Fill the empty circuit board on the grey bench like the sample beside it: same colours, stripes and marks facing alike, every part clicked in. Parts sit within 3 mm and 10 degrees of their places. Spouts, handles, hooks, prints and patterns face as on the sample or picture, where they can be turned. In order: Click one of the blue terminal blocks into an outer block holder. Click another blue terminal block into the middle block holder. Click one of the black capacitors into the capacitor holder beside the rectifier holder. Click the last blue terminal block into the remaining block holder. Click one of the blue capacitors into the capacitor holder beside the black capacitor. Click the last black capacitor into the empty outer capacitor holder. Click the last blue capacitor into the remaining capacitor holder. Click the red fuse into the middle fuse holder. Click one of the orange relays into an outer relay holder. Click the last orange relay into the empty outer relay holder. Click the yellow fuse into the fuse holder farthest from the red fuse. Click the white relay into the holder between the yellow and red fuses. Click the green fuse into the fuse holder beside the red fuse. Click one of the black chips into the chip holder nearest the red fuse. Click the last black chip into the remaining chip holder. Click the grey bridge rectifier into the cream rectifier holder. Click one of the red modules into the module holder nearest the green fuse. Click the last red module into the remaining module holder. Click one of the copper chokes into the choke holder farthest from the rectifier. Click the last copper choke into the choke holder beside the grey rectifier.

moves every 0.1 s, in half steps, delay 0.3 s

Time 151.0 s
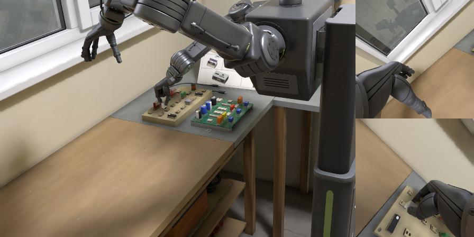C527 R475680648500600500414500551001t513529604i513548605m505537557r492534551l483533546e558604663 L444599549500600500586500450080t513510603i518411604m503410605r489410602l476412586e494547467

R636498483m500501498r500501498l500501499e598496532
R636500483e599498525
R636500483e604498522
R636502483e606500516
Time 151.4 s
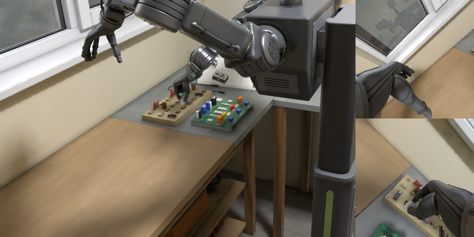C527 R495678645499600501414499551001t513528604i513548605m505537554r492534549l482533544e572602670 L444598549500600500586500450080t513510603i518411604m503410605r489410602l476412586e494547468

R636504483r499501499l500501499e608500510
R631516484e601504502
R620534486e586510496
R594548488
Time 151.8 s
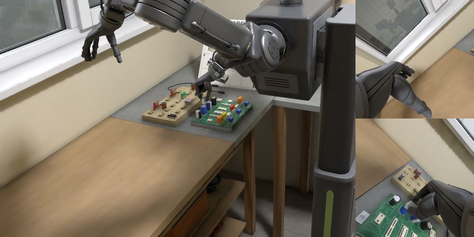C527 R516678643499600500414499551002t513528604i513548605m505538553r492535547l482534543e589602674 L444598549500600500586500450080t513510603i518411604m503410605r489410602l476412586e494547468

R562550492
R532540496
R514524498
hold
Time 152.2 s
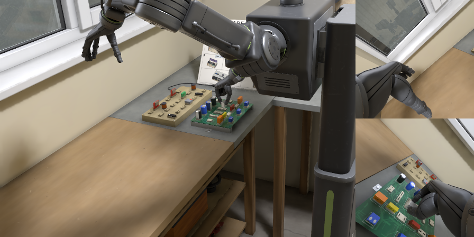C527 R534683641500600500414500551002t513529604i513548605m505538553r491536547l482535542e603603674 L444598549500600500586500450080t513510603i518411604m503410605r489410602l476412586e494547468

R504504498
hold
hold
hold
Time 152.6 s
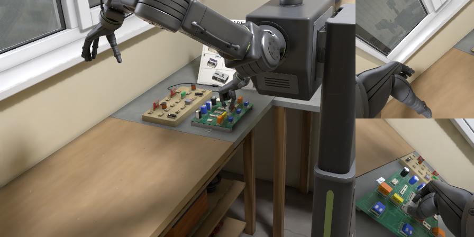C527 R536687640500600500414500551002t513529604i513548605m505538553r491536547l482535542e605605673 L444598549500600500586500450080t513510603i518411604m503410605r489410602l476412586e494547468

Rm499500503r500501500
hold
hold
R501498498m500500503
hold
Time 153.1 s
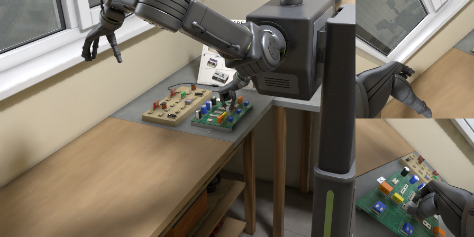C527 R537687640500600500414500551002t513529604i513548605m505538553r491536547l482535542e605605673 L444598549500600500586500450080t513510603i518411604m503410605r489410602l476412586e494547468

Rm500500503
Rm500500503
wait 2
R501502498500504500500m500499505
R498504499
R498508499500504500500m500499504
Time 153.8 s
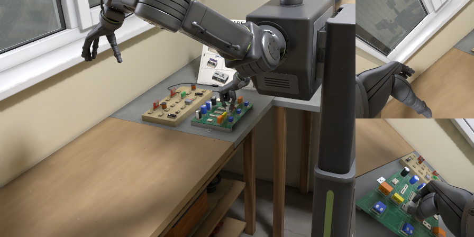C527 R537687640500600500414500551002t513529604i513548605m505537560r491536547l482535542e605605673 L444598549500600500586500450080t513510603i518411604m503410605r489410602l476412586e494547468

R500510500m500498504
R503510500
R503510500m500498504
hold
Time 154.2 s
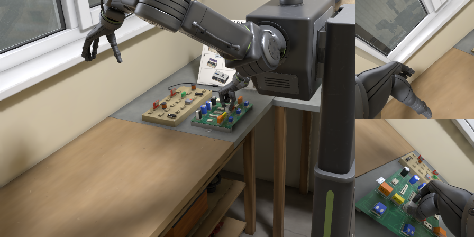C527 R536688640500600500415500552001t513529604i513548605m505536565r491536547l482535542e604606673 L444598549500600500586500450080t513510603i518411604m503410605r489410602l476412586e494547468

hold
hold
Rm500497503
Rm500502507
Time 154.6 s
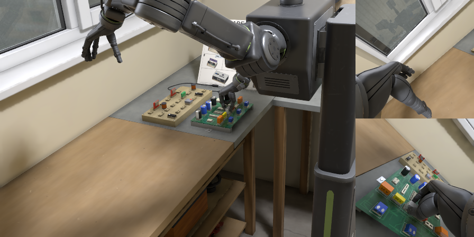C527 R536689640500600500415500553000t513529604i513548605m505534569r491536547l482535542e604606673 L444598549500600500586500450080t513510603i518411604m503410605r489410602l476412586e494547468

Rm500503508
Rm500504508
Rm500502506
Rm500501505
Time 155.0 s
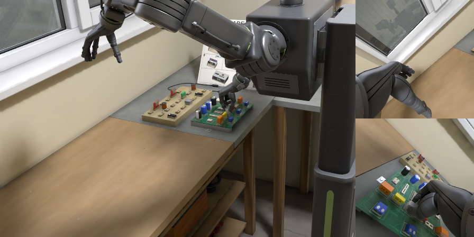C527 R536689640500600500415500553000t513529604i513548605m505533574r491536547l482535542e604606673 L444598549500600500586500450080t513510603i518411604m503410605r489410602l476412586e494547468

Rm499500505
Rm499500504
hold
hold
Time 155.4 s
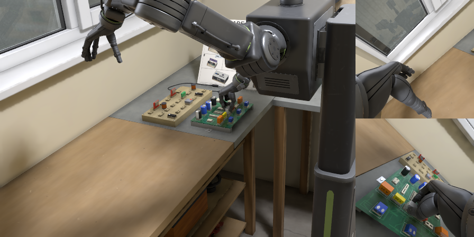C527 R536689640500600500415500553001t513529604i513548605m505536582r491536547l482535542e604606673 L444598549500600500586500450080t513510603i518411604m503410605r489410602l476412586e494547468

R503506500m500501505
R503508500
R503512500m500502505
R503518500m500502505
R503524500m500503505
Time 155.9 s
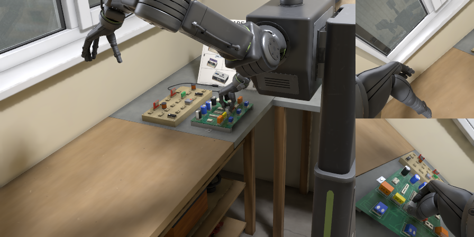C527 R536689640500600500415500553001t513529604i513548605m504536587r491536547l482535542e603606673 L444598549500600500586500450080t513510603i518411604m503410605r489410602l476412586e494547468

R504528501m499504505
R504530501
R504528501m500505506
R504528501m500506506
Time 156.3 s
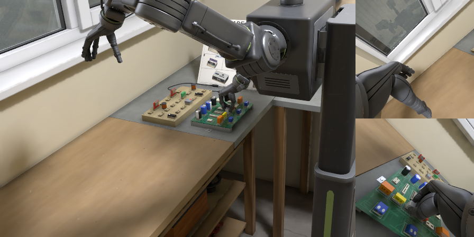C527 R536690640500600500415500553001t512529604i513548605m504536590r491536547l482535542e603607673 L444598549500600500586500450080t513510603i518411604m503410605r489410602l476412586e494547468

R504526501m500508507
R503516500m501510508
R503504500m500511508
R503502500
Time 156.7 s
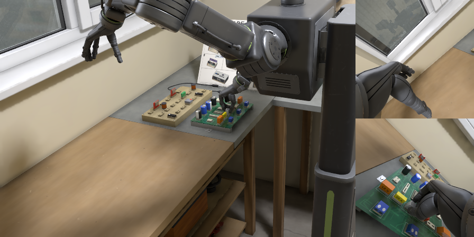C527 R536691640499600501415499553001t512528604i513548605m504536589r491536547l482535542e603607673 L444598549500600500586500450080t513510603i518411604m503410605r489410602l476412586e494547468

hold
Rm500501504
Rm500499503
Rm500498502
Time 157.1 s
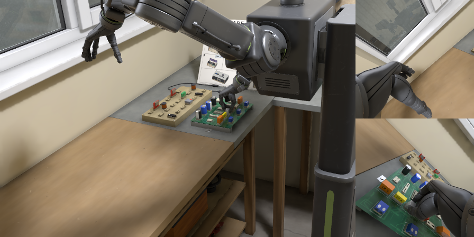C527 R536690640500600500415500553002t512529604i513549605m504538590r491536547l482535542e603607673 L444599549500600500586500450080t513510603i518411604m503410605r489410602l476412586e494547468

Rm500498502
Rt501510497i501492497
R503504500t500503499i500497499m500501501
R503502500t500499500i500501500m500501500
R503500500t500499500i500501500
R503496500t500498500i500502500
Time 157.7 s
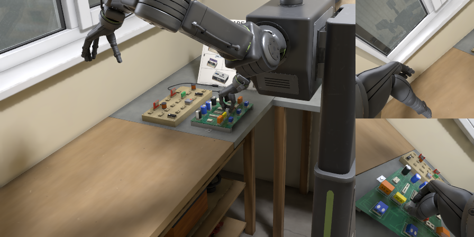C527 R536690640500600500415500553002t512527604i513548605m504536591r491536547l482535542e603607673 L444598549500600500586500450080t513510603i518411604m503410605r489410602l476412586e494547468

R503484500t500498500i499503500
R498470503t500497500i499505500m500498491r500499502l500499502
R480454522t500498500i499505500m500497485r500499503e505468506
R459446545m501498479r500498506l501498505
R436456567i500502500m501500483r500500504l500500503
R419474585m501501491r500500503l500500502
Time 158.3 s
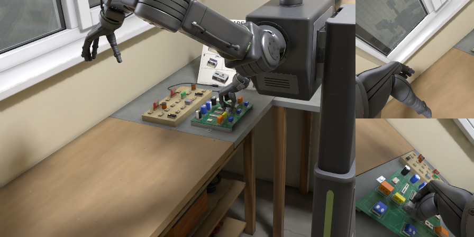C527 R536688640500600500415500553007t512525604i513551605m504537589r491536547l482535543e604606673 L444598549500600500586500450080t513510603i518411604m503410605r489410602l476412586e494547468

R410488593m500501494r500500502l500500501
R407494598499498502500l500500501e453484504
R409496600m500501496l500500501e443486502
R409496600m500500499r500500501l500500501e437488500
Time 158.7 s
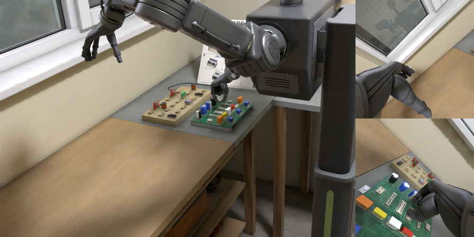C527 R528682649501600500415500553009t512523604i513554605m505536567r492535552l482534547e603601674 L444598549500600500586500450080t513510603i518411604m503410605r489410602l476412586e494547468

R409496600502498501500m500500499l500500501e429490497
R409496600e421488494
R408498597r500499501l501500501
R414498591
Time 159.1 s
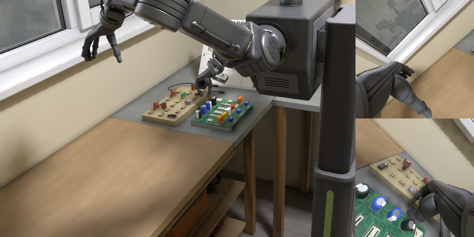C527 R513682665501600499414501552009t512523604i513554605m505537563r492535554l481534548e595599674 L444598549500600500586500450080t513510603i518411604m503410605r489410602l476412586e494547468

R432502572
R452504552l500499501
R473506528502498501500
hold
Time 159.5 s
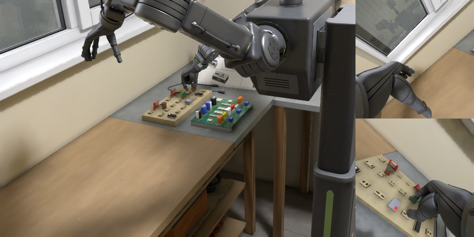C527 R499681681501600499414501551009t512523604i513554605m505536563r492534555l482533549e583597673 L444598549500600500586500450080t513510603i518411604m503410605r489410602l476412586e494547468

hold
hold
hold
R503508500
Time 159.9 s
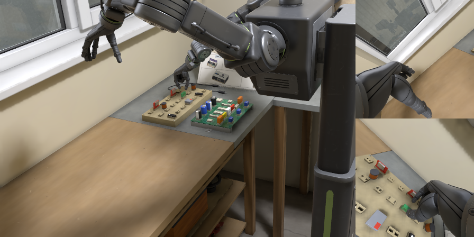C527 R492682688500600499414501551009t512523604i513554605m505536563r492534555l482533550e576598672 L444598549500600500586500450080t513510603i518411604m503410605r489410602l476412586e494547468

R503518500
R504526498
R502530497
R503528500
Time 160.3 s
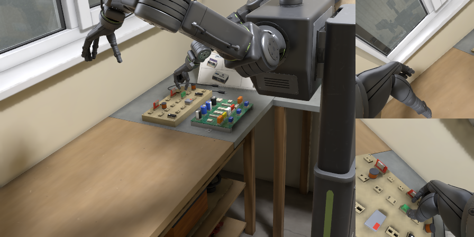C527 R492683688500600500414500550009t512523604i513554605m505536563r492534555l482533550e576598672 L444598549500600500586500450080t513510603i518411604m503410605r489410602l476412586e494547468

R501522498
hold
R501506498
hold
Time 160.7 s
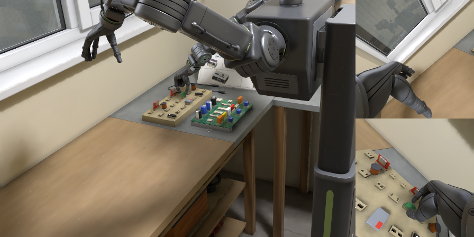C527 R492688688500600500414500550009t512523604i513554605m505536563r492534555l482533550e575601671 L444598549500600500586500450080t513510603i518411604m503410605r489410602l476412586e494547468

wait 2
Rt500505500i500496500
hold
Ri500496500
Rt500504500i500496500
